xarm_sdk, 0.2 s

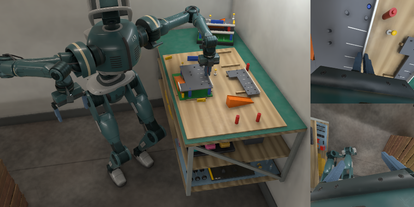R 287 -385 257, 0 0 -100, 0 -100 0, 110. L 313 415 87, -1 1 -100, 52 86 0, 8. Base. Camera 1222 -647 1071, -60 45 -66, 63 78 -4
right.set_servo_cartesian([287.3, -385.0, 257.1, -180.0, 0.0, 0.0])
right.set_gripper_position(850)
left.set_servo_cartesian([312.9, 415.3, 87.1, 179.9, -0.9, 148.9])
left.set_gripper_position(59)
base.move(0.0, 0.0, 0.0)

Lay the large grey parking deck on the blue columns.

left.set_servo_cartesian([313.5, 414.6, 87.1, 179.8, -0.9, 148.9])
left.set_gripper_position(126)
base.move(0.1, 0.0, 0.0)
